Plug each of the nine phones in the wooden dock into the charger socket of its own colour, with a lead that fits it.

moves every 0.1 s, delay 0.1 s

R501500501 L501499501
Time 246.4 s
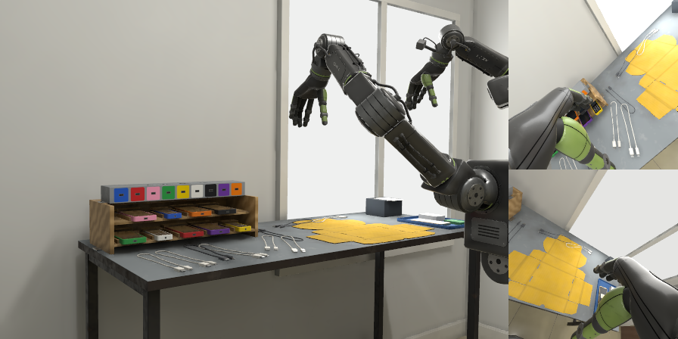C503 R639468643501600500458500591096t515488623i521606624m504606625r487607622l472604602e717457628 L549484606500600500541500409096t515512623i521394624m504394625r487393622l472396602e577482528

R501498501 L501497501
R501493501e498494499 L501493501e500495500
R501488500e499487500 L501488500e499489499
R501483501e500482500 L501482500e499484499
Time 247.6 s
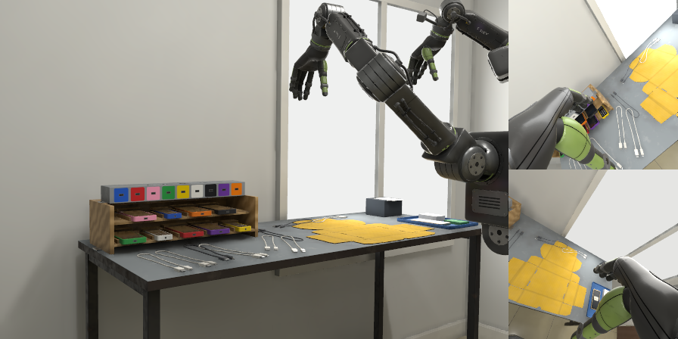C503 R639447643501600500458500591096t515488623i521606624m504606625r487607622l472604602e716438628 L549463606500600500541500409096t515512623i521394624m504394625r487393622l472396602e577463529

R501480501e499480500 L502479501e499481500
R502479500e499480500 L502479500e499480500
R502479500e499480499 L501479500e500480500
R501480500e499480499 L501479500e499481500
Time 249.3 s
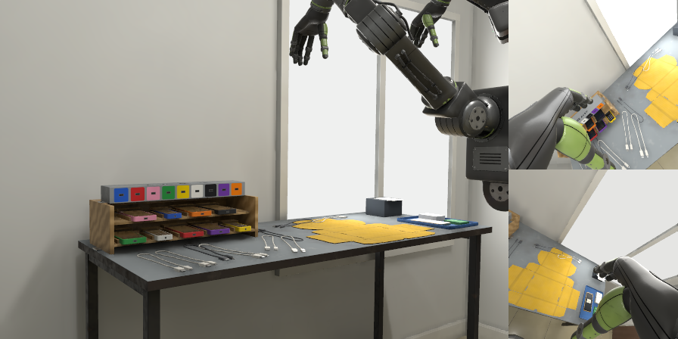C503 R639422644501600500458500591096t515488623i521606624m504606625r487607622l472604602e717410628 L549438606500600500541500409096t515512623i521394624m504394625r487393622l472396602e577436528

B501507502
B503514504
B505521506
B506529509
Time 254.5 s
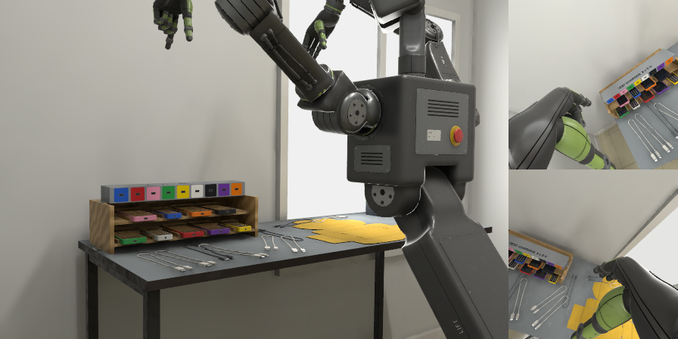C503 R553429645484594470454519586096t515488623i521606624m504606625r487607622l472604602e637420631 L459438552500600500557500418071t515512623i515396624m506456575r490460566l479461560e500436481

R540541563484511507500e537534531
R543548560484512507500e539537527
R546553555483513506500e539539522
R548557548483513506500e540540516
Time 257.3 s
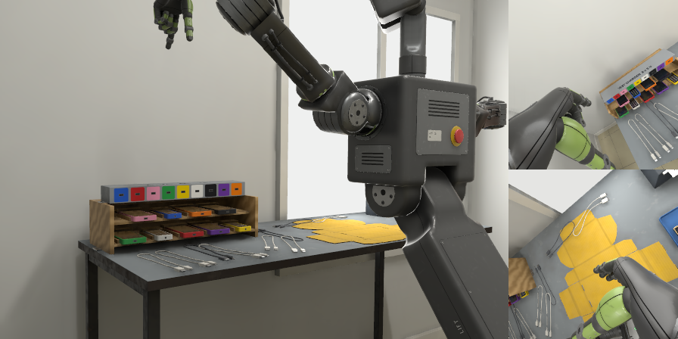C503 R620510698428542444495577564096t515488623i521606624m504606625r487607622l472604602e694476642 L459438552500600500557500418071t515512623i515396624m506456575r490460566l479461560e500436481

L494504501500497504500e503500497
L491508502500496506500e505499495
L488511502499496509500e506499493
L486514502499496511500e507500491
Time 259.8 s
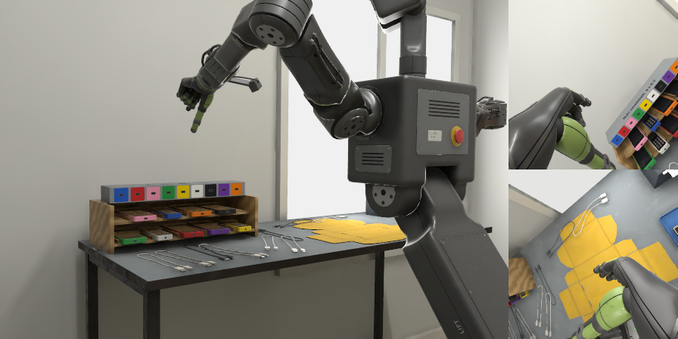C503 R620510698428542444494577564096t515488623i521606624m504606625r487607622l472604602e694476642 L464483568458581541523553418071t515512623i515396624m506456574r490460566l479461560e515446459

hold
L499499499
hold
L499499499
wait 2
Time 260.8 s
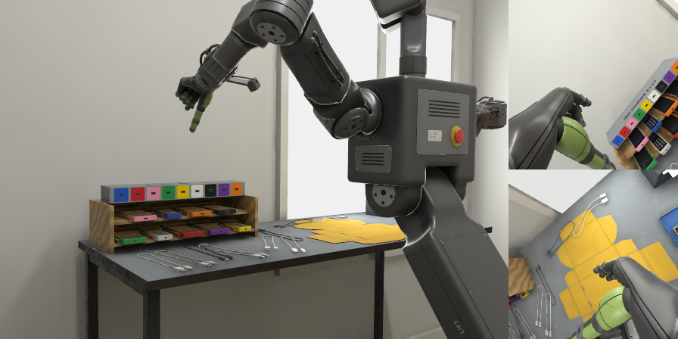C503 R620510698428542444494577564096t515488623i521606624m504606625r487607622l472604602e694476642 L463483568458581542522554419071t515512623i515396624m506456574r490460566l479461560e516445459

L482491502511502501500e491514498
L478490502513503502500e488518498
L476491502514504503500e485524498
L474494502515506504500e482528499
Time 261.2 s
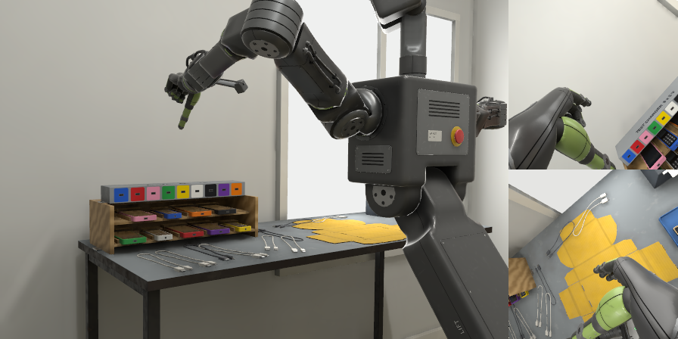C503 R620510698428542444494576564096t515488623i521606624m504606625r487607622l472604602e694476642 L454478570458569559516570430071t515512623i515396624m506456574r490460566l479461560e510454458

L475500503515509504500e479532502
L480508505513512504500e477534506
L486518508510515503500e476535510
L493529512507518503500e473534517
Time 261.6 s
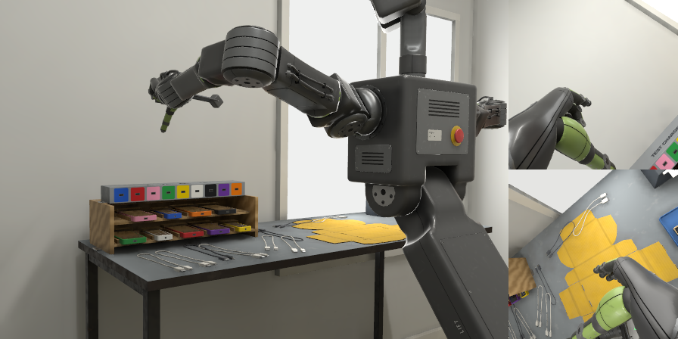C503 R620510698428542444494576564096t515488623i521606624m504606625r487607622l472604602e694475642 L445479573465555576503582443071t515512623i515396624m506456574r490460566l479461560e503465459

L502540515502522503500e473531521
L511550516496525502500e472529525
L518559515491528501500e474524530
L524565511485530501500
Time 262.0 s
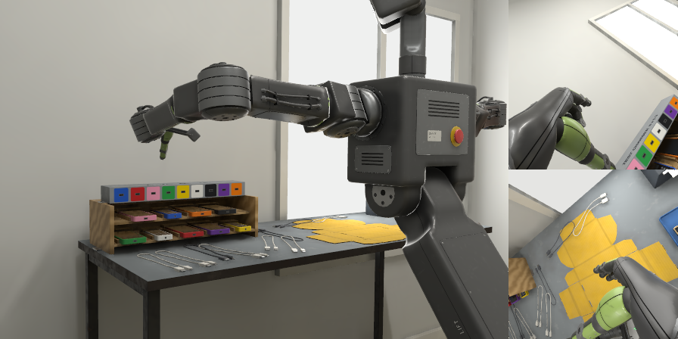C503 R619510698428542444495576564096t515488623i521606624m504606625r487607622l472604602e694476642 L448499580492554584481582446071t515512623i515396624m506456574r490460566l479461560e491479468

L527570504479531500500
L526567495475531500500e479515536
L522562485471529500500e481505538
L515552476469527501500e483497538
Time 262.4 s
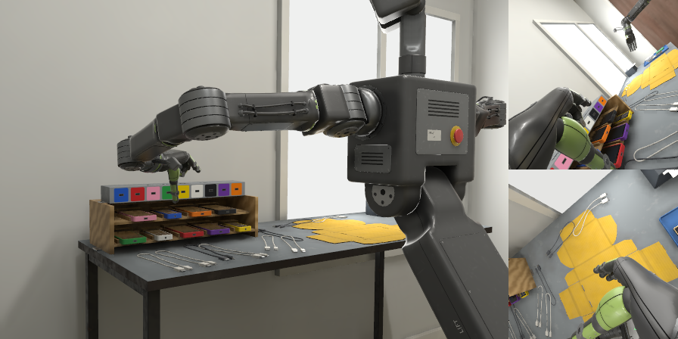C503 R619510698428542444495577564096t515488623i521606624m504606625r487607622l472604602e694475642 L460530579527577558453563437071t515512623i515396624m506456574r490460566l479461560e481487484

L507542469467523502500e486496536
L499530466467519503500e489496533
L494519466468516503500e492493531
L490509468471513504500
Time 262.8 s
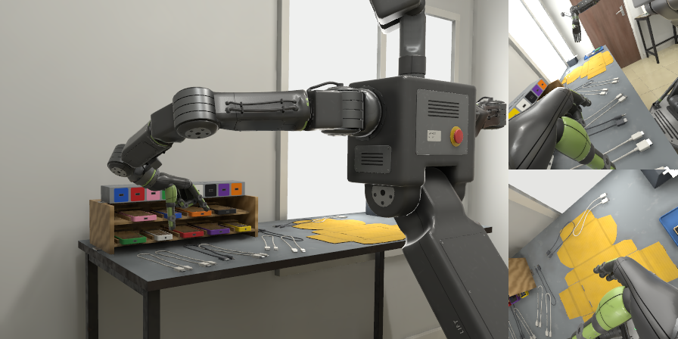C503 R619510698428542444495577564096t515488623i521606624m504606625r487607622l472604602e694476641 L462549562535594497429524434071t515512623i515396624m506456574r490460566l479461560e475485503

L489502473476509504500
L490498479481506503500
L493497485487504502500
L497497492493502502500
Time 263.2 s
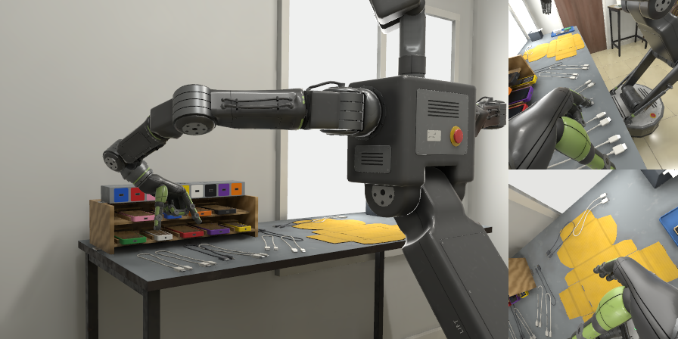C503 R619510698428542444495577564096t515488623i521606624m504606625r487607622l472604602e694476641 L457549552529590466422502438071t515512623i515396624m506456574r490460566l479461560e473483510

L500498497
hold
hold
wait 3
L502499499
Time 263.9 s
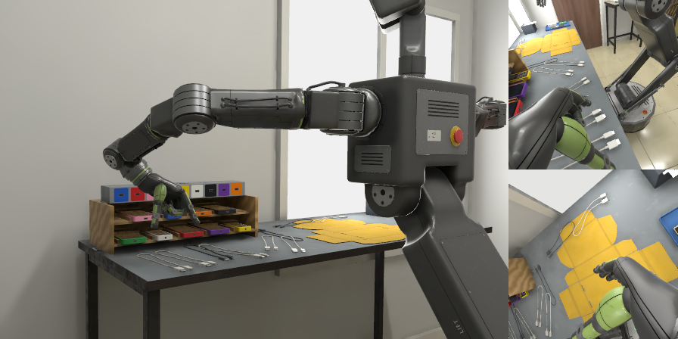C503 R619510698428542444495577564096t515488623i521606624m504606625r487607622l472604602e694476641 L457549551528589464421500438071t515512623i515396624m506456574r490460566l479461560e473483510

hold
hold
L500501500t500499500i500501500
L500509499t500488501i500512501
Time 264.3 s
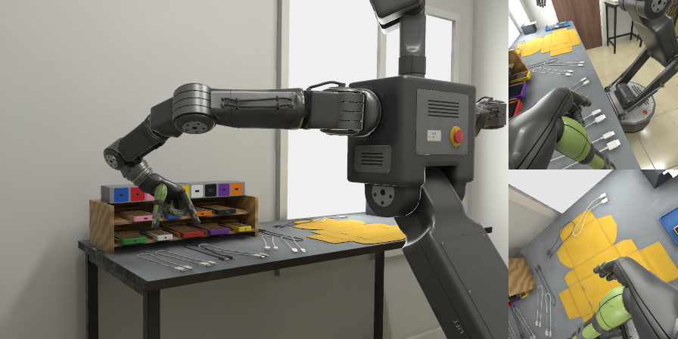C503 R619510698428542444495577564096t515488623i521606624m504606625r487607622l472604602e694476641 L457549551528589464421500438071t515512623i515396624m506456574r490460566l479461560e473483509

L501518499t500486501i500512500
L501524499t500491502i500505501l500500499
L500526499t501471500i501524500m500500497r500499498l500500498
L501524499t500488500i500512500m500500499r500499500l500500499
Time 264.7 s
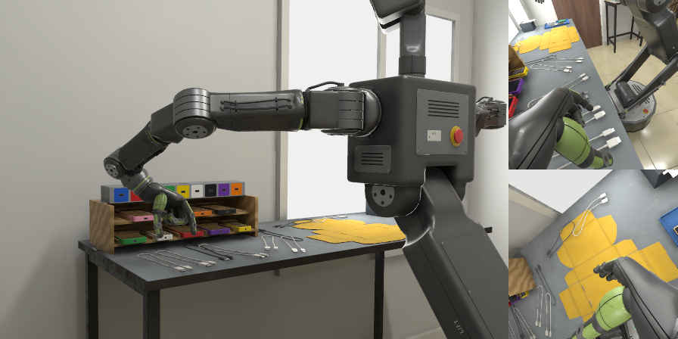C503 R619510698428542444495577564096t515488623i521606624m504606625r487607622l472604602e694476642 L457556551528589464421500438053t515500625i515408626m506456574r490460566l479461560e473486512

L501521499t501469495i502532494m500500498r500499498l501500498
L500518500t499513499i499486499m500500502r500500501l500500501
L500515500l500500501
L501508499500501500500
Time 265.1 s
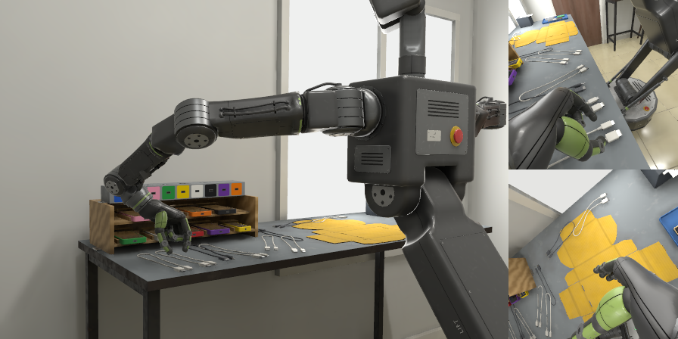C503 R619510698428542444495577564096t515488623i521606624m504606625r487607622l472604602e694476641 L457567551528589464421500438017t516476624i516431625m506457573r490459564l479461558e473491516

L501502499
hold
hold
L508498504502498498500e500497498
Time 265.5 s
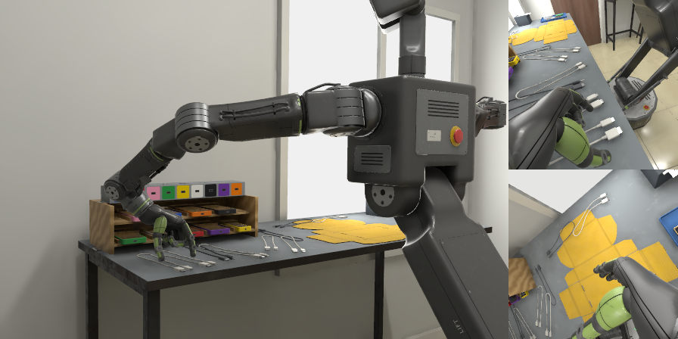C503 R619510698428542444495577564096t515488623i521606624m504606625r487607622l472604602e694476641 L457569551528589464421500439048t515496624i515410626m506456575r490460566l478461559e473493517

L516498510504496495500e500499496
L519500512505495494500e500501496
L519502511505495494500
L513506507504497496500
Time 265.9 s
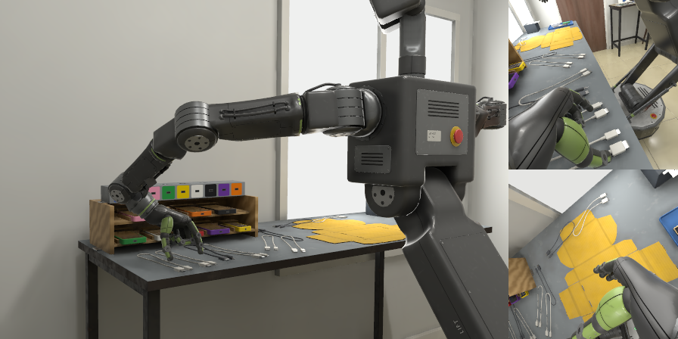C503 R620510698428542444495577564096t515488623i521606624m504606625r487607622l472604602e694476641 L463569555535589470424507435049t515497624i515410626m506456575r490460566l478461559e473492516

L506510502
L501510500
L500507500
L500503500
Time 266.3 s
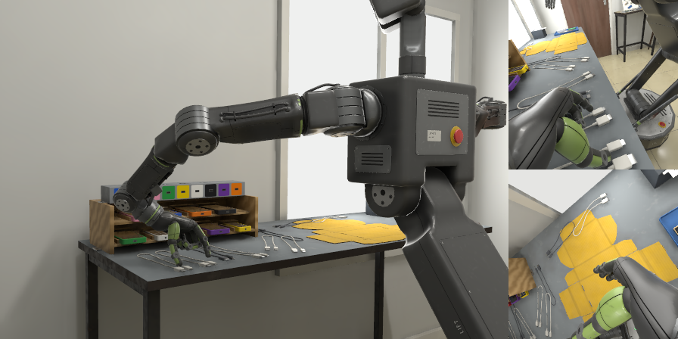C503 R619510698428542444495577564096t515488623i521606624m504606625r487607622l472604602e694476642 L467573557539588473426512434049t515497624i515410626m506456575r490460566l478461559e474495516

hold
L501501498
hold
hold
L498501496
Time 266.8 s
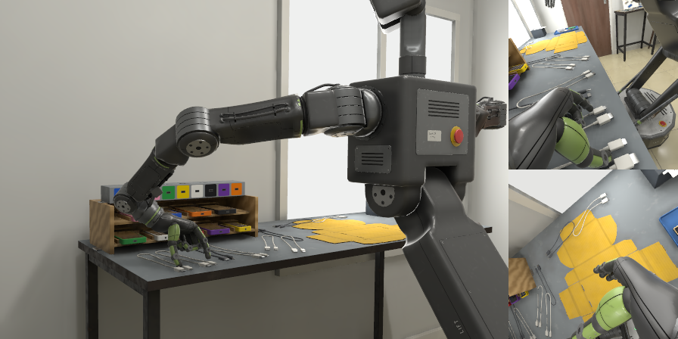C503 R620510698428542444494577564096t515488623i521606624m504606625r487607622l472604602e694476642 L467573558538588473426512434049t516497624i515410626m506456575r490460566l478461559e474495517

L496501494t498499500
L495500491
L494500488
L495500487t498504500
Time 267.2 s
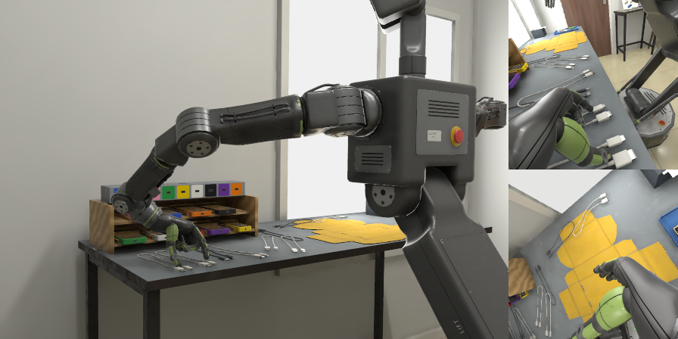C503 R620510698428542444494577564096t515488623i521606624m504606625r487607622l472604602e694476642 L465573556538589473426512434045t516493625i515410626m506456575r490460566l478461559e474495516

L497500487t498505500
L499500487t498505500
L501500488t500503499i500502497
L501497491t502494493i500510484
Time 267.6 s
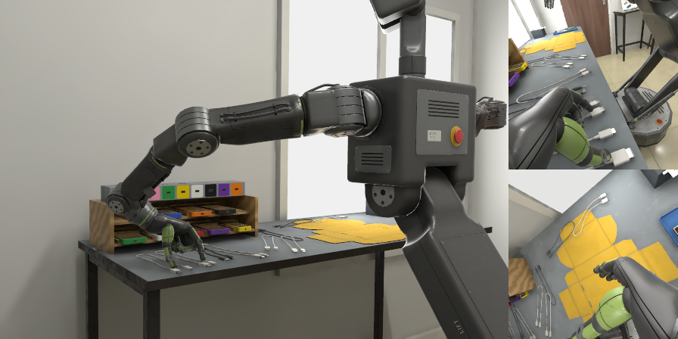C503 R620510698428542444494577564096t515488623i521606624m504606625r487607622l472604602e694476641 L464573551538589474426512434047t514495625i515410626m506456575r490460566l478461559e474495513

L501493496t502489483i501511482
L500492501499500501500t501490484i501509487
L499495502497500503500t501491489i502510496
L496501503495500506500t501490496i501510499
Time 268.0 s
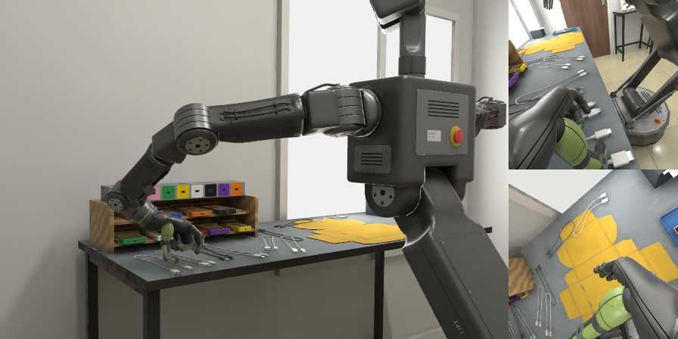C503 R619510698428542444495577564096t515488623i521606624m504606625r487607622l472604602e694476642 L464571550537589472426510434029t516484609i516423608m506456575r490460566l478461559e474493512

L495506503494500507500t501490499i501506500
L496505502496500505500i500502500
Lt500496498i501507497m500500498r500500499l501500499
Lt500503500i501503500m500500499r500500501l501500500
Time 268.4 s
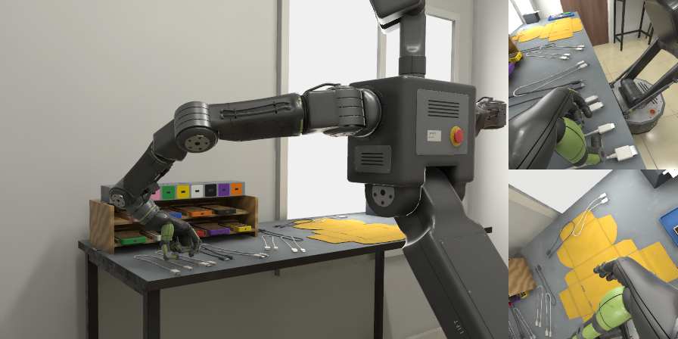C503 R619510698428542444495577564096t515488623i521606624m504606625r487607622l472604602e694476642 L462573551531589466426500433016t517474607i517431608m506456575r490460566l478461559e474492513

Lt501500500i500501500m500500501
Lt501495499i501505499m500500501r499500500
Lt501482493i503517492m500500497r500500497l500500498
Lt500496499i501504499m500500499r500500499l499500500
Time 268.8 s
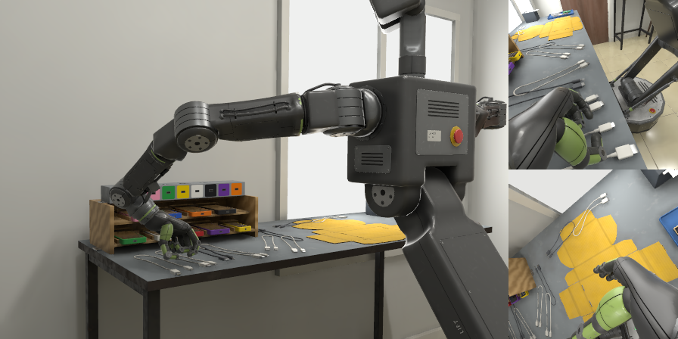C503 R619510698428542444495577564096t515488623i521606624m504606625r487607622l472604602e694476641 L462573551530589466426500433012t518473606i518435607m506457574r490460566l479461559e474492513

Lt499505502i498493503m500500501r500500501l500500501
hold
hold
hold
